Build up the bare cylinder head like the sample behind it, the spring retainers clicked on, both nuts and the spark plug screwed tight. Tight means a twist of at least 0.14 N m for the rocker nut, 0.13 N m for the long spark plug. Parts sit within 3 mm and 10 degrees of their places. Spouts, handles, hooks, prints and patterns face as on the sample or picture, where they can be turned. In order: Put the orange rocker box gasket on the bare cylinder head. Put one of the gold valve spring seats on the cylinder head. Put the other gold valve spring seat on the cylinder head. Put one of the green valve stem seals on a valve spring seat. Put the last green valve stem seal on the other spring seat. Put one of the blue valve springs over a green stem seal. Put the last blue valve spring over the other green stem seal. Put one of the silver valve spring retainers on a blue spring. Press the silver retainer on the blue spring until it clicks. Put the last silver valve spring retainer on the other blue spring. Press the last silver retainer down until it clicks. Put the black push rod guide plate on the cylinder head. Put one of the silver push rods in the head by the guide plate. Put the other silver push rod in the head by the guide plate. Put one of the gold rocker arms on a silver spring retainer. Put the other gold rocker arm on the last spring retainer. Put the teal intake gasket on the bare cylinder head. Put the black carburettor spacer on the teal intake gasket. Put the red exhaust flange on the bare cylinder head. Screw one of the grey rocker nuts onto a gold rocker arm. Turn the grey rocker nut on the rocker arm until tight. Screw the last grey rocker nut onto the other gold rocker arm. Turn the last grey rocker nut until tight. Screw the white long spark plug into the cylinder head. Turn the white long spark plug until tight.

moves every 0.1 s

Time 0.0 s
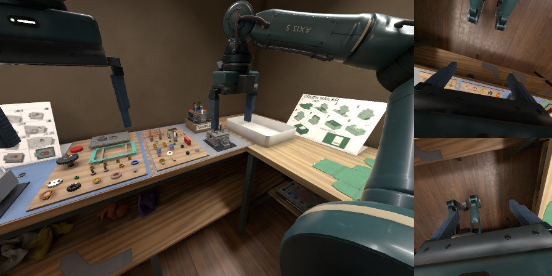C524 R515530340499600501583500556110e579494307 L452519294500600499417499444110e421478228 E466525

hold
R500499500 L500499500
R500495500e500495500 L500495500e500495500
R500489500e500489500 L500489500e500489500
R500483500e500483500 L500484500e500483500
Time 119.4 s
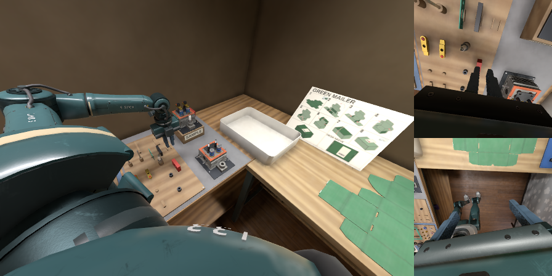C542 R610524247500600501579500438110e599488176 L451616365499600500581501559016e396540319 E538542

L445506492e475502464
L444507491e478502464
L444506491e480501464
L444506491e483502465
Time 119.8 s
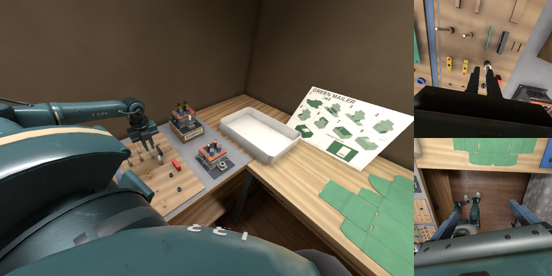C542 R610524247500600501579500438110e599488176 L428619362499600500581501559016e386541304 E538542

L445506492
L447506493
L453505493
L465504494
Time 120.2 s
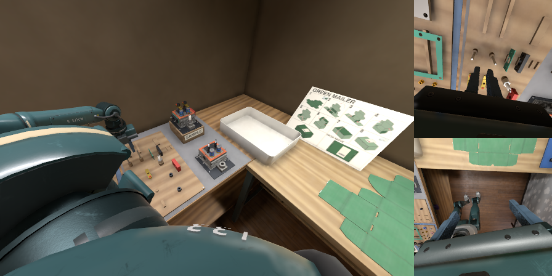C542 R610524247500600501579500438110e599488176 L406621359499600500581501559016e381541292 E538542

L478502497
L490501499
hold
L500500500
hold
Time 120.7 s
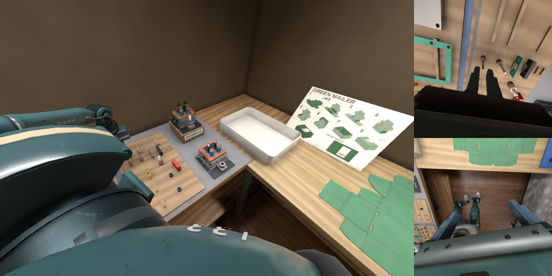C542 R610524247500600501579500438110e599488176 L400622358499600500581501559016e380540290 E538542

L500501500
L500503500
L500506500
L500510500
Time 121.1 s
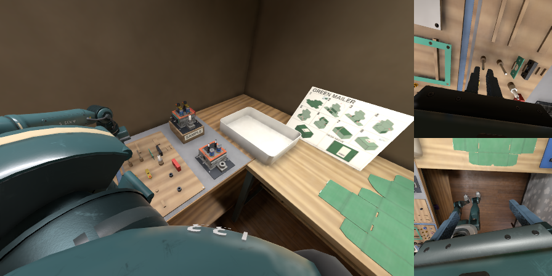C542 R610524247500600501579500438110e599488176 L400623358499600500581501559016e381540291 E538542

L500512500e501504502
L500513500
L500512500
L500511500
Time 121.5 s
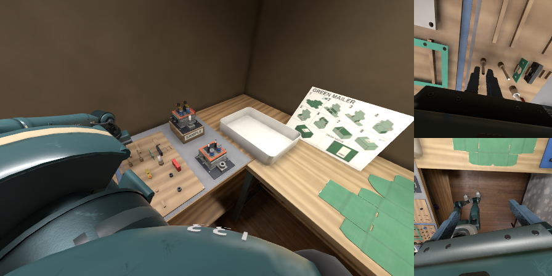C542 R610524247501600501579500438110e599488176 L400629358499600500581501559016e381542292 E538542

L500508500
L500504500
hold
hold
L500500500501500500484
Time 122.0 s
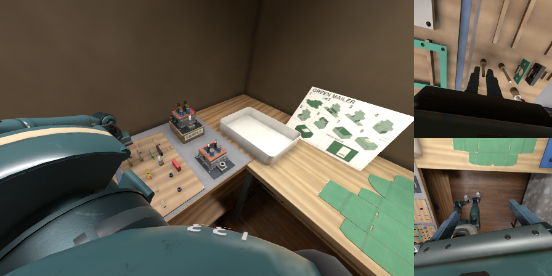C542 R610524247500600501579500438110e599488176 L400630358499600500581501559016e381542293 E538542

hold
L500500500500500500500
hold
hold
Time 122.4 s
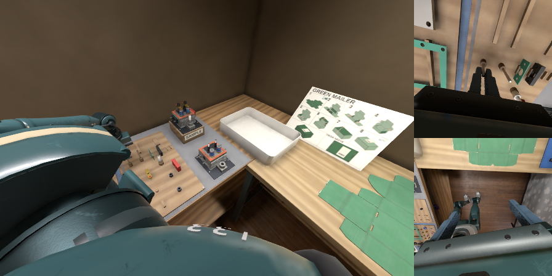C542 R610524247500600501579500438110e599488176 L400630358499600500581501559006e381542293 E538542

hold
hold
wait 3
L500497500
L500491500
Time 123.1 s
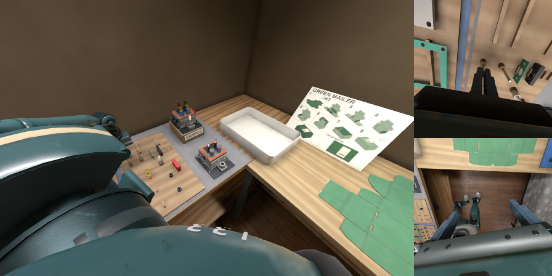C542 R610524247500600501579500438110e599488176 L400630358499600500581501559005e381542293 E538542

L501481500
L504469500e497498491
L515466503e499500497
L534472507e502501507
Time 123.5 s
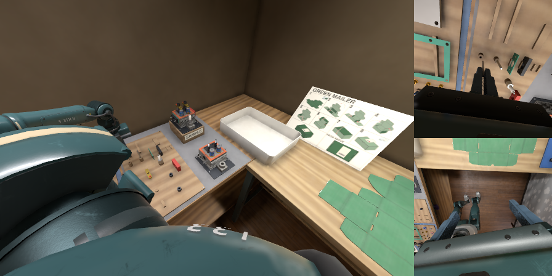C542 R610524247500600501579500438110e599488176 L404617359499600500581500559005e381541290 E538542

L548481510
L555486511
L556488511
L555488510
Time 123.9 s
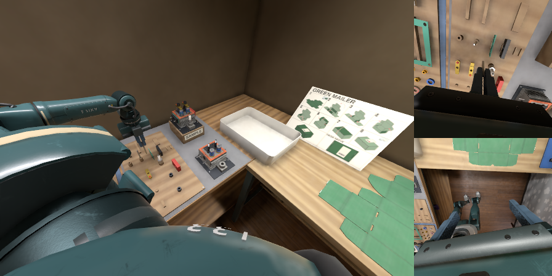C542 R610524247501600501579500438110e599488176 L427611363499600500581501559005e384540301 E538542

L555488510
L555488511
L555488511
L555488511
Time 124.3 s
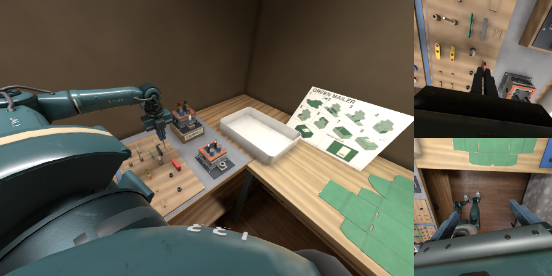C542 R610524247501600501579500438110e599488176 L447607367499600500581501559005e393540316 E538542

L555488511
L555488511
Re500500501 L555488511e538494533
L555489511
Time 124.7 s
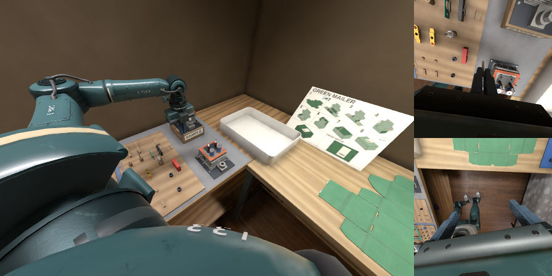C542 R610524247501600501579500438110e599488176 L473602372499600500581501559005e408539330 E538542

L555488512
L555488511
L555489511
L555492511500500499500
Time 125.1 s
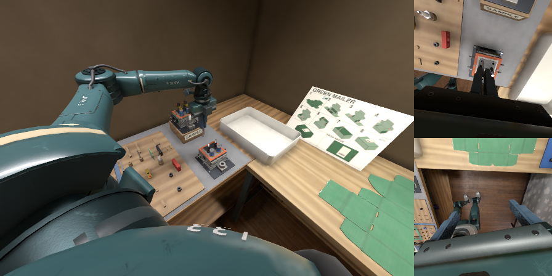C542 R610524247501600501579500438110e599488176 L496597376499600500581501559005e427536341 E538542

L544506508
L526526505
L508536503500500500500
L500529501
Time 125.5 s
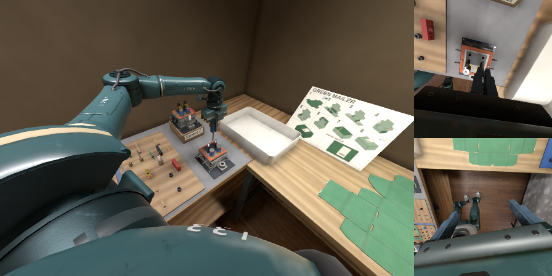C542 R610524247501600501579500438110e599488176 L505607378499600499581501559005e439539345 E538542

L499517500
L500507500
hold
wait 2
L499502500
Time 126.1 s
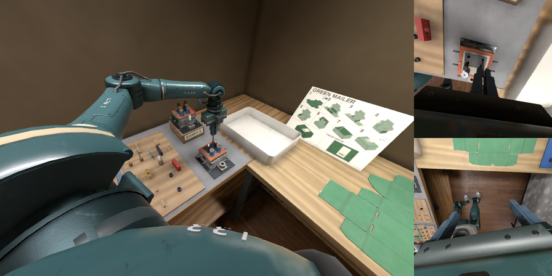C542 R610524247500600501579500438110e599488176 L505610378499600500581501559005e440541345 E538542

L499504500
L499507500501500500500
L500508500
L500508500
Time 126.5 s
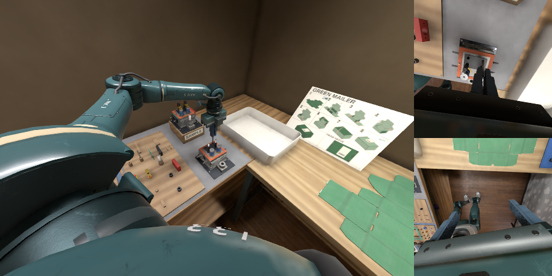C542 R610524247500600501579500438110e599488176 L505612378499600500581500559005e439542345 E538542

L500508500
L500510500
L500513500
L500514500
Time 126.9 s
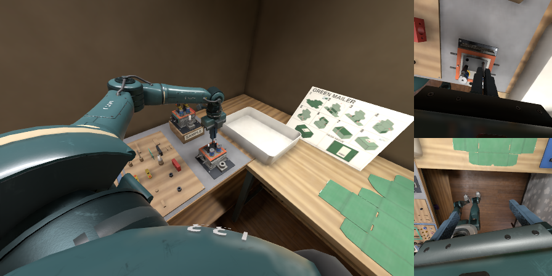C542 R610524247500600501579500438110e599488176 L505616378499600500581500559005e440543345 E538542

L500514500
L500514500e504502501
L500514500
L500511500
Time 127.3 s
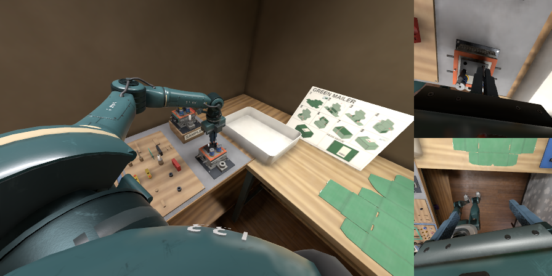C542 R610524247500600501579500438110e599488176 L505622378499600500581500559005e441544345 E538542

L500508500
hold
hold
hold
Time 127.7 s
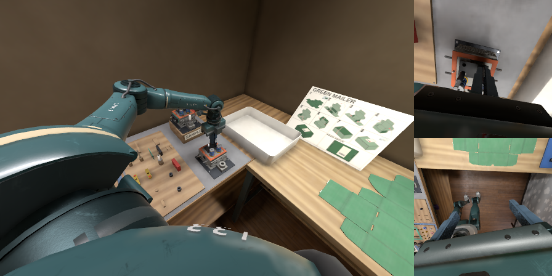C542 R610524247500600501579500438110e599488176 L505624378499600500581500559005e442545345 E538542

L500501500500500500510
L500501500500500500507
L500500500
hold
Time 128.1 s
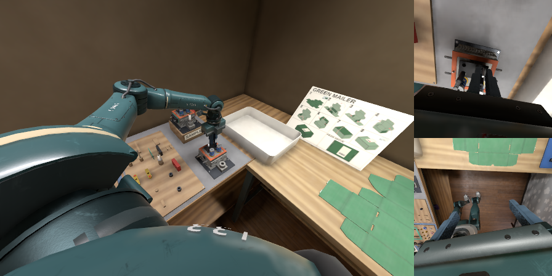C542 R610524247500600501579500438110e599488176 L505624378499600500581500559012e442545345 E538542

hold
hold
L500497500
L500490500
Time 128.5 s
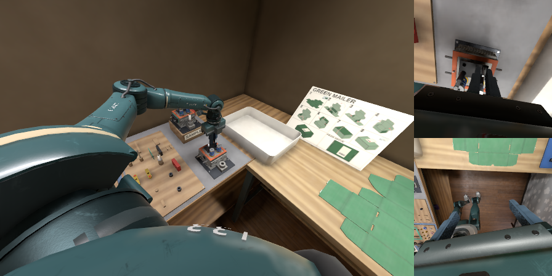C542 R610524247500600501579500438110e599488176 L505623378499600500581500559012e442545345 E538542

L499478500
L498465500
L487466498500500500504
L467480495
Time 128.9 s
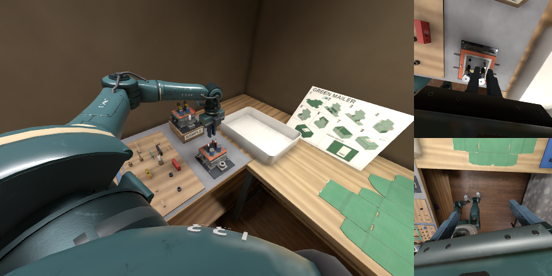C542 R610524247500600501579500438110e599488176 L501611378499600501581500559016e437541344 E538542

L451495493
L445503493
L445507493
L445508492
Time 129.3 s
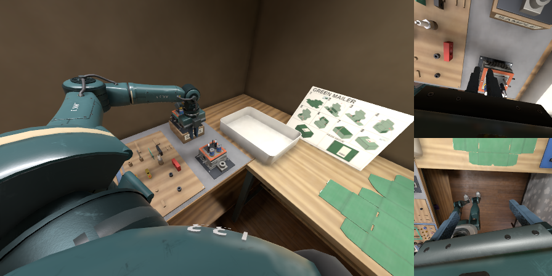C542 R610524247500600501579500438110e599488176 L482612375500600501581500559016e419540337 E538542

L444508492
L444508492
L444508493
L446507493
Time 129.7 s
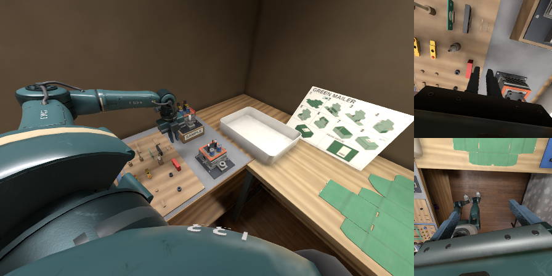C542 R610524247500600501579500438110e599488176 L456615372500600501581500559016e402541326 E538542

L445507492
L445507492
L444507493
L445508493
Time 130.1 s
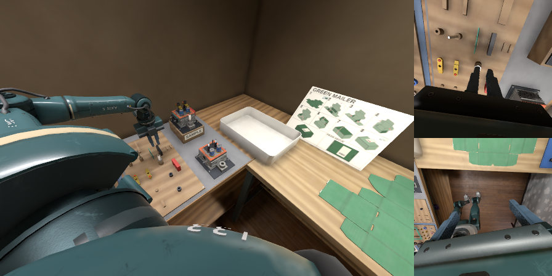C542 R610524247500600501579500438110e599488176 L432618369500600500581500559016e391539313 E538542

Re501500500 L447507493e484499473
L450507493e487500476
L460505495e490499482
L472504496e494499489
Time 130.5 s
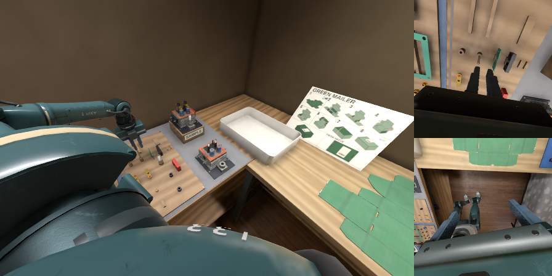C542 R610524247501600501579500438110e599488176 L415621366500600500581500559016e385539303 E538542

L485502498e497500494
L494501499
hold
hold
L500503500
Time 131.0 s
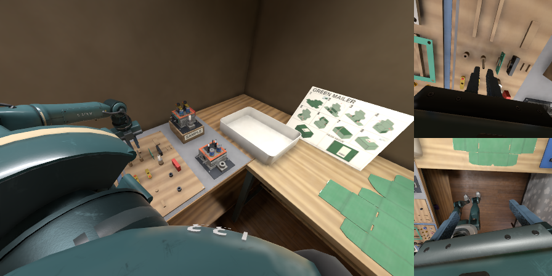C542 R610524247500600501579500438110e599488176 L411621366499600500581500559016e384539301 E538542

L501506501499500500500
L501510501
L500512501
L500513500
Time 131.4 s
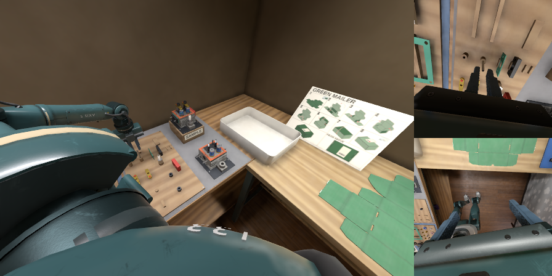C542 R610524247500600501579500438110e599488176 L411625366499600499581501559016e385539303 E538542

L500513499
L500511500
L500508500
L500504500
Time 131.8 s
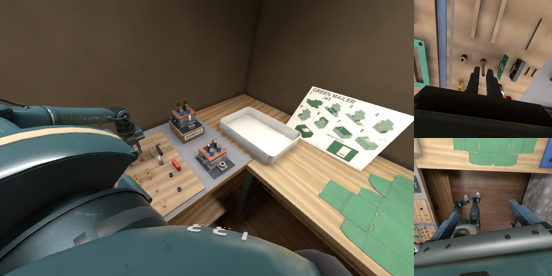C542 R610524247500600501579500438110e599488176 L411629366499600499581501559016e386539305 E538542

hold
L500500500
L500500500500500500484
hold
hold
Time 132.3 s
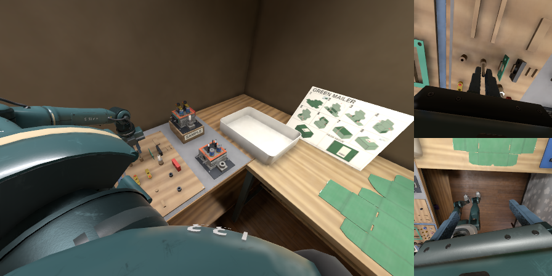C542 R610524247500600501579500438110e599488176 L411630366499600499581501559006e386539305 E538542

hold
hold
hold
L500499500
L500495500
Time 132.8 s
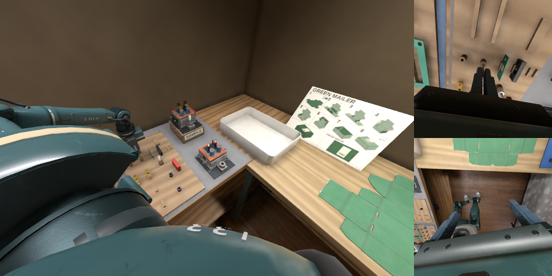C542 R610524247500600501579500438110e599488176 L411630366499600499581501559005e386539305 E538542

L501488500
L501477500
L505469500
L519469501e498501497
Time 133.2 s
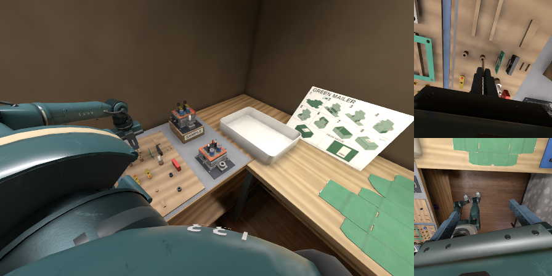C542 R610524247500600501579500438110e599488176 L412621366500600500581501559005e385538302 E538542

L535473503e504503507
L547479505e508503517
L551484504
L552487503
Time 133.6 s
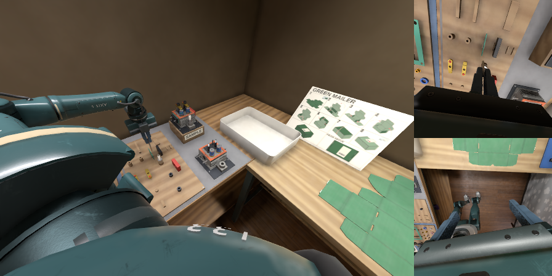C542 R610524247501600501579500438110e599488176 L432611368499600500581501559005e388539307 E538542

L552487503
L552487504
L552486504
L552486504
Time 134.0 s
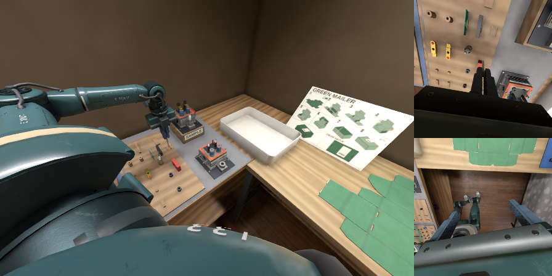C542 R610524247501600501579500438110e599488176 L453606369499600499581501559005e396540319 E538542

L552486504
L552486503
Re500499500 L552486503e534495528
L552486504e536493526
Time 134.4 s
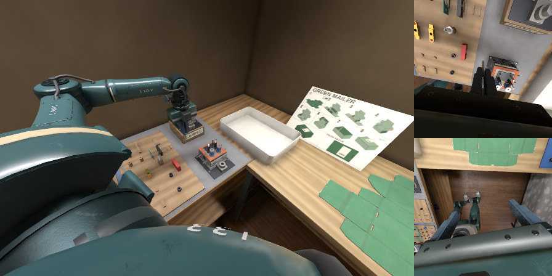C542 R610524247501600501579500438110e599488176 L473601370499600499581501559005e409539331 E538542

L551487504
L550493503
L547500503
L530517502
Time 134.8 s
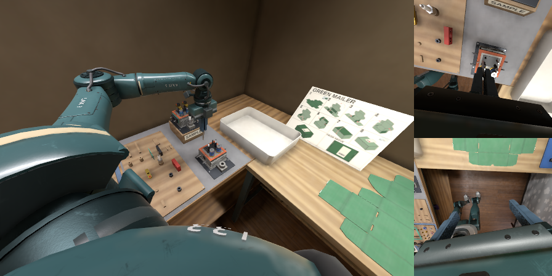C542 R610524247501600501579500438110e599488176 L495598372499600499581501559005e425538340 E538542

L512532501
L501531501
L499521501
L499509500
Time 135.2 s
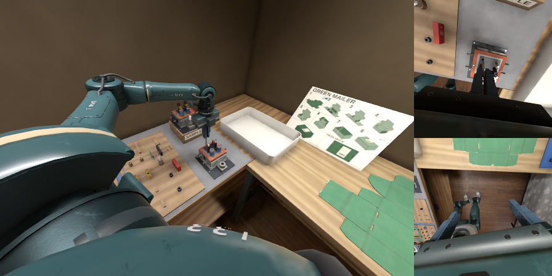C542 R610524247501600501579500438110e599488176 L497609372499600499581501559005e429541342 E538542

hold
hold
L500500500
L500501500
L500503500
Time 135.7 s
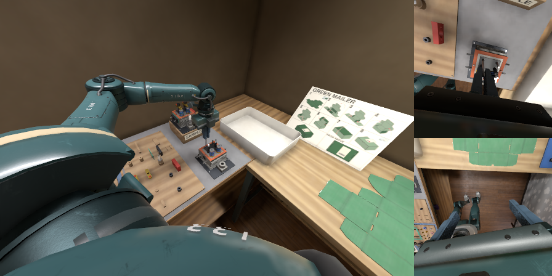C542 R610524247500600501579500438110e599488176 L496609372499600500581501559005e429542342 E538542

L500505500
L500507500
L500508500
L500508500
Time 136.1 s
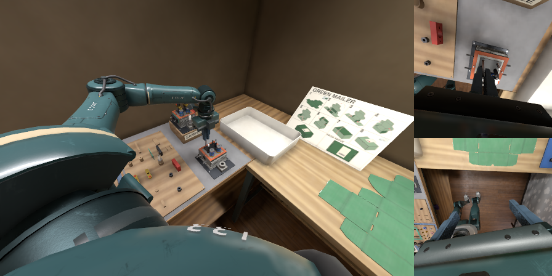C542 R610524247500600501579500438110e599488176 L496612372499600499581501559005e429543342 E538542

L500508500
L500510500
L500512500
L500514500
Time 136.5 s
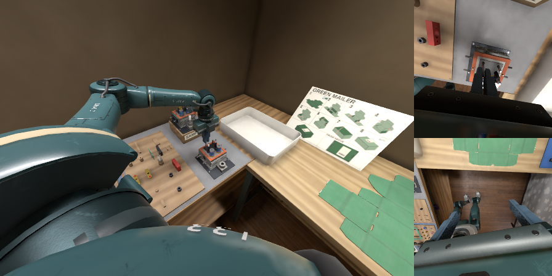C542 R610524247500600501579500438110e599488176 L496616372499600499581501559005e430544342 E538542

L500514500
L499515500
L500514501e503500501
L500511500e503500501
